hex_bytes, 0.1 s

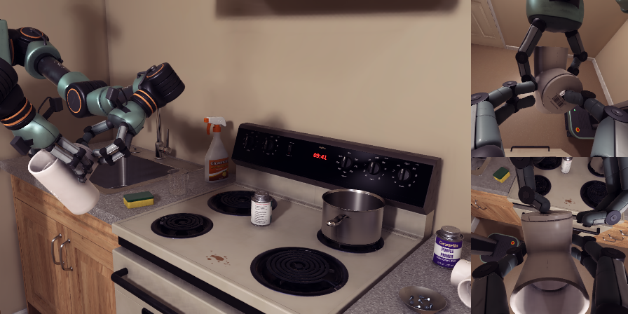R -332 270 869, 33 80 50, 88 -6 -47, 63, tips 0 -41 145, 12 39 146, -12 39 146. L -298 246 892, -60 58 -55, -73 -11 67, 40, tips 0 29 129, 12 -28 130, -12 -28 131. Camera 584, 0 26 96, 100 -1 0

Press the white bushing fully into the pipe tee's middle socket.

8008008008008008009E18008008008008008008008008007FF7F8805800800800AEA800800800800800800800800800
